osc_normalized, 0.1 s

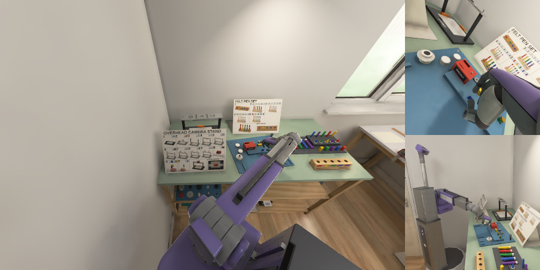R 95 -680 909, 1 0 -100, 93 -36 1, 3, tips 18 32 104, 18 64 105, 7 36 87, -9 32 79, -18 33 70. Base. Head -49 44. Camera 9 107 1668, 48 -54 -69, -75 -66 0

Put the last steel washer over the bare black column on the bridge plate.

[-0.138, -0.052, -0.042, 0.002, 0.004, -0.006, 0.93, 0.000, 0.000, 0.000, 0.000, 0.000, 0.000, 0.000, 0.000, 0.000, 0.000, 0.000, 0.000, 0.000, 0.000, 0.000, 0.000, 0.000, 0.000, 0.000, 0.000]
